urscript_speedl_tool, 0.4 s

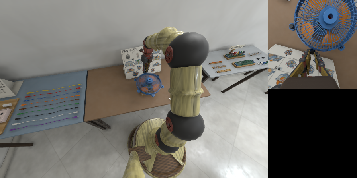R 107 640 595, -1 100 0, -80 -1 -60, 15. Base. Camera 792, 0 86 51, 100 0 0

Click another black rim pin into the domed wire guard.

speedl(in_tool([-0.001, 0.000, 0.021, 0.00, 0.00, 0.00]), a=5)
rq_move(255)
set_base([0.000, 0.000, 0.000])
